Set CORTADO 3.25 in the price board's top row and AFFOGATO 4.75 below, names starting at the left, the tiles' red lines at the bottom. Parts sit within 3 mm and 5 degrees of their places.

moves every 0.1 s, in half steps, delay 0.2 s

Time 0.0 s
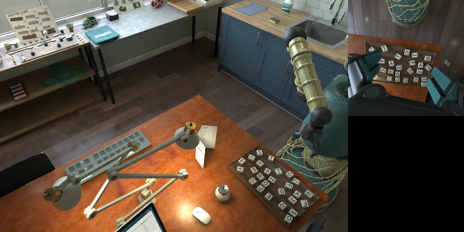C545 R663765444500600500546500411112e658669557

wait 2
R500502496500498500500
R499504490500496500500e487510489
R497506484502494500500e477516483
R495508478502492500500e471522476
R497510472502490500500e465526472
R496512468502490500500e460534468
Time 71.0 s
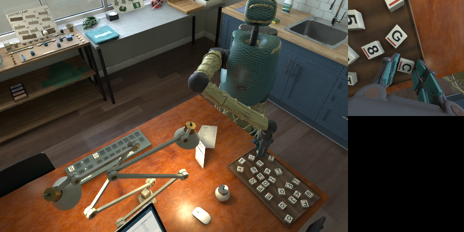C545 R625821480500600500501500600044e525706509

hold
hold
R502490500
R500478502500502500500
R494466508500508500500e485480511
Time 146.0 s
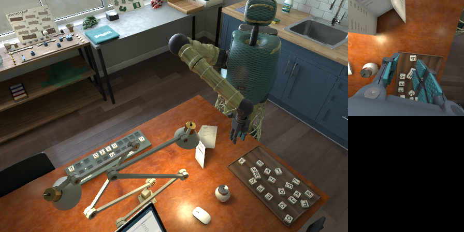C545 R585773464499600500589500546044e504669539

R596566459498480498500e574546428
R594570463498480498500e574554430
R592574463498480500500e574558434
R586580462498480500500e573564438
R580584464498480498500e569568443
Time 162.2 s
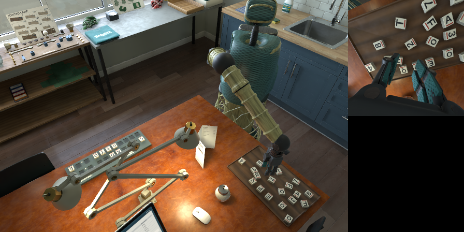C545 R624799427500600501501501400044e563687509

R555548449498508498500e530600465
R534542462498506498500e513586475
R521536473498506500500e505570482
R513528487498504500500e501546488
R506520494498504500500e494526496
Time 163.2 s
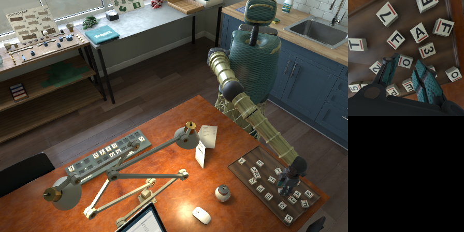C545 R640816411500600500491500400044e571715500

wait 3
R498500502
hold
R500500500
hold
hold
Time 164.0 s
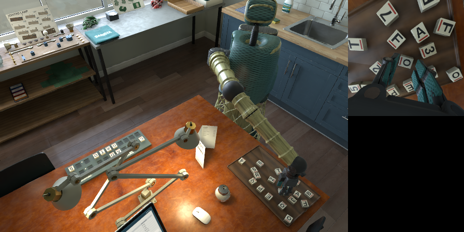C545 R639816412500600500491500400044e571715500

R502508502
R504516504
R504518502
R502516500
R500512502
R500508502
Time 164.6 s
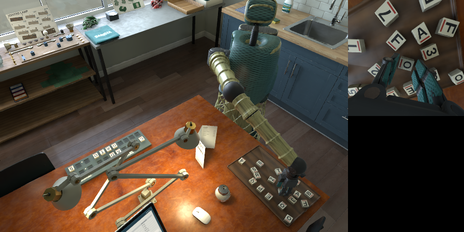C545 R640819412500600500491500400044e572717499

hold
hold
R500500500
hold
R500500500500500500478
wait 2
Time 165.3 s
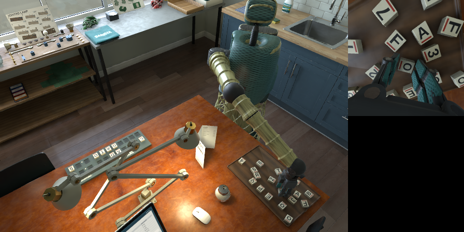C545 R640821412500600500491500400044e572717499

hold
R500498500
R500488500
R500476502
R494462506500498500500e484478503
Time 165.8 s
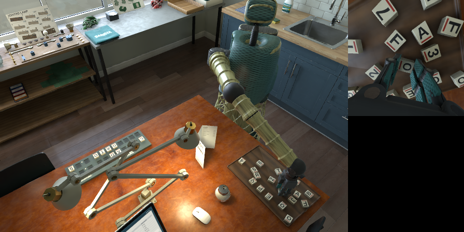C545 R640820412500600500491500400035e572717499

R487450511500496500500
R473440521500494498500
R458432534500494500500
R444422545502494500500e427424526
R433420555502492500500e414422534
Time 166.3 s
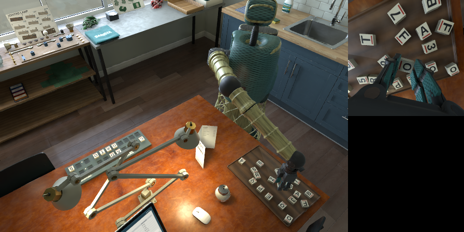C545 R634806417500600499495499400035e563703503

R425424558502492500500e414422540
R423428562504492500500e414426546
R421432564504492500500e413434550
R417438564502492500500e413440554
R413442564502492500500e413446558
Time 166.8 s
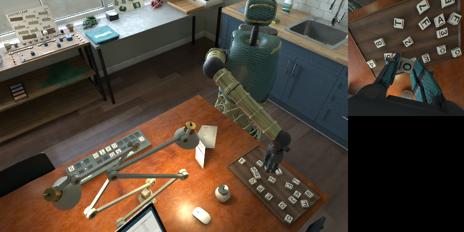C545 R614785433500600499503499400035e539681515

R413442564504494500500e413450562
R411446563504494500500e415456566
R409450563502492500500e414462570
R407454563502492500500e414468574
R405454563502492502500e416474576
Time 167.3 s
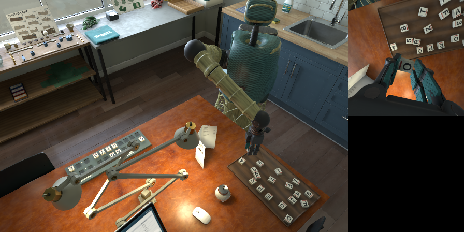C545 R590770451501600499510499401035e515667533

R403458561502492502500e416480578
R401462559502494500500e418486580
R397468559504494500500e420492584
R393472557504492502500e424500584
R391476550502492502500e424508584
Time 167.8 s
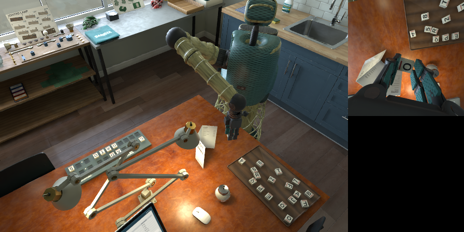C545 R563759468501600499517499402035e491662556

R388480544502492500500e428512584
R384490540502492500500e432520579
R382496536502494502500e434526575
R380504528502494502500e440532567
R381512520502492502500e445538561
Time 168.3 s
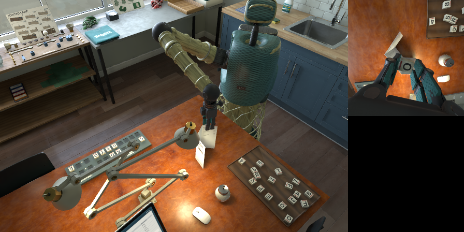C545 R532754480501600499525499403035e471667579

R379522512500492502500e453540552
R380530506500494502500e458540544
R382534500502494502500e462542532
R382538494502492502500e469542524
R384540490500492502500e473542519
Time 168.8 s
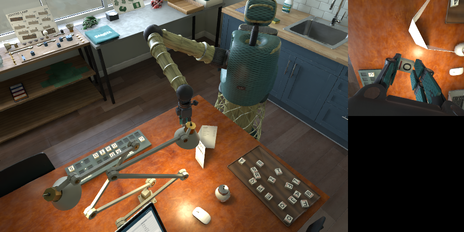C545 R500760483501600500532500405035e458678593

R384542490500492502500e475540515
R384544488500492502500e478540507
R385546486500494502500e480540503
R385546484500494502500e484538499
R387544486500492502500e486538495
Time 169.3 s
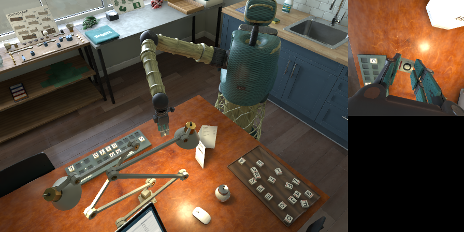C545 R468772480501600500539500408035e451689596

R386544488500492502500e488534491
R384542488498492502500e489536487
R384542488498492502500e491538484
R384542488500494502500e495536478
R386542488500494504500e496540470
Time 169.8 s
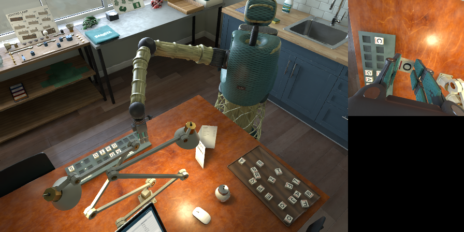C545 R437783477501600500546499411035e448700593

R386544488500492504500e498542466
R386546490500492502500e502544460
R386548490500492502500e504552454
R388552488500492504500
R392554490500492504500
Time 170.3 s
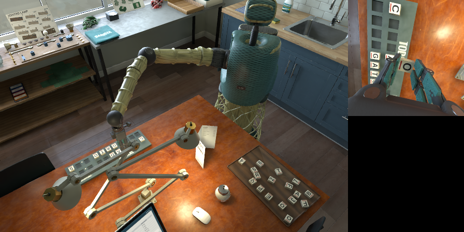C545 R405795473502600500552499415035e448712582

R410552491498494504500
R426548492498494504500
R446542493500492504500
R464536494500494502500
R480528497500496502500
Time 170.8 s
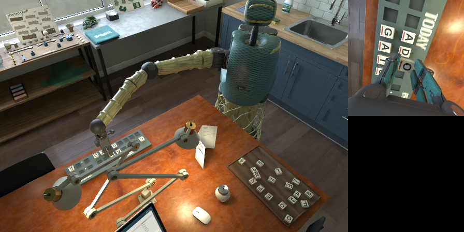C545 R382809471501600500558499418035e453729565

R490520499
R496512500
R500508500
hold
R502500500
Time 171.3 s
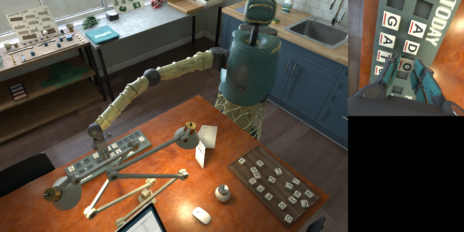C545 R379814470500600500559499419035e455735561

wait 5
R502496498
hold
hold
hold
R502506502
R502512502
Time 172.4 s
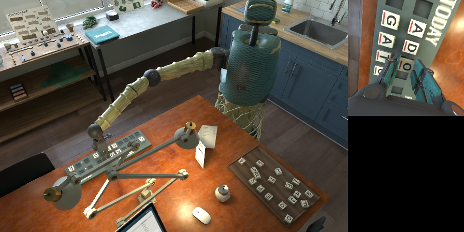C545 R379814470500600500559500419035e455735561

R502514500
R502514500500498500500
R502512500
R502508500
R502510500
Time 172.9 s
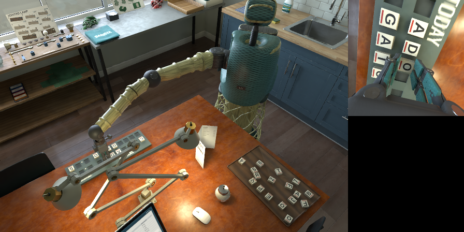C545 R379818470500600499560499420035e455736561

hold
hold
hold
R502500502502500500510
R502500502502500500508
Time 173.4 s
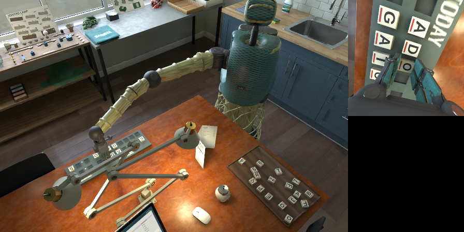C545 R379819470500600499560499420035e455737561

hold
R500496500
R500490500
R502482500
R508470502500502500500e491482520
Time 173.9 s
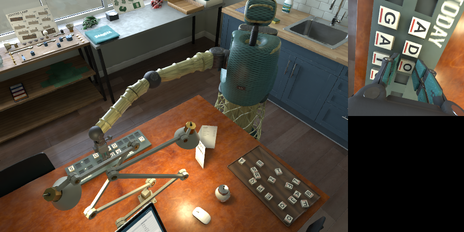C545 R379819470500600500560500420044e455737560

R520460505500504500500
R538452508498508500500
R555446515500510500500
R571440520500512500500
R587436522500512500500
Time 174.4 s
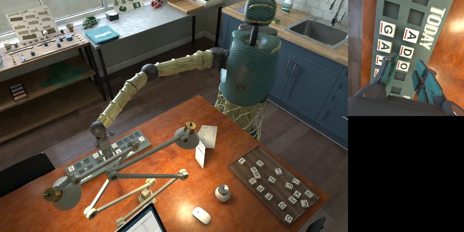C545 R387808472500600500555500417044e450725571

R595436527500512498500e482438577
R599438527500512498500e486448571
R599442527500512498500e491454562
R601442525502514496500
R601442525502514496500
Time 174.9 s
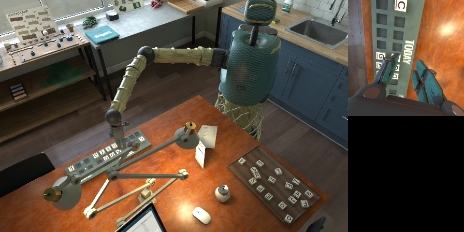C545 R412792480499600499545500411044e446707592

R601442527502512498500e502460546
R601442527500512498500e500470544
R601440525500512498500
R601442525502512498500
R601442525502512498500e509468526
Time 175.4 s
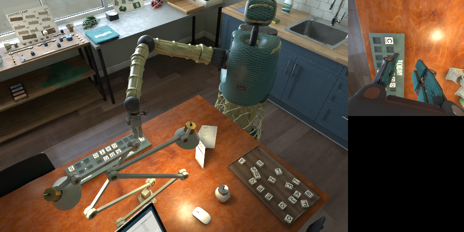C545 R440776487499600499534499406044e446696605

R601444527502512498500e507472524
R601446527502512498500e509470520
R603448525500512498500e511468517
R605450525500512498500e513468513
R607452528502512498500e516466509
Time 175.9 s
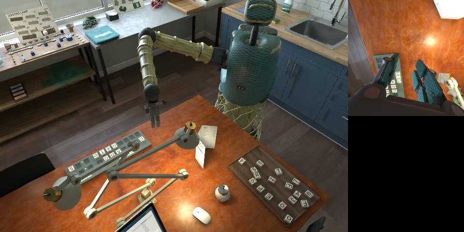C545 R467761495499600499523499403044e449687612

R607456530502514496500e518464505
R609460528502514496500e520462501
R609462528502512498500e520462495
R601466525502512500500e520464493
R589468523500512498500
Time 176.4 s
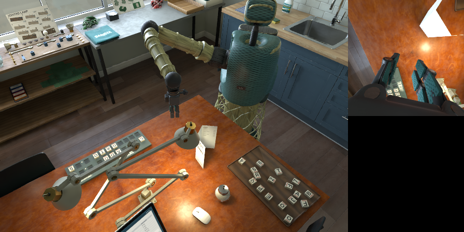C545 R496750503499600499511499401044e454677614

R569472518500510498500
R551478513502510498500
R536484506502508498500
R522490503500506498500
R514494503
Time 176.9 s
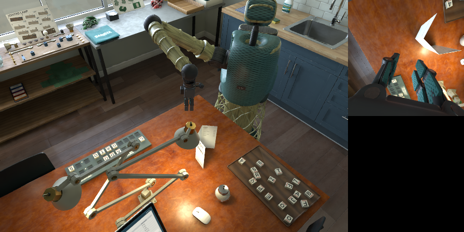C545 R514743507499600500501500400044e459669613

R508496502
hold
R502498500
hold
hold
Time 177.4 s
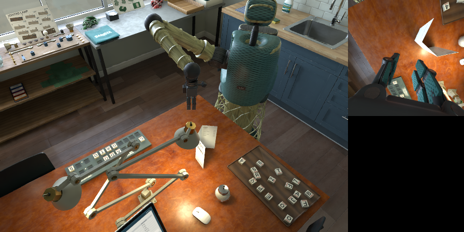C545 R516742508500600500500500400044e460668613

hold
hold
hold
R500502500
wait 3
B500500503
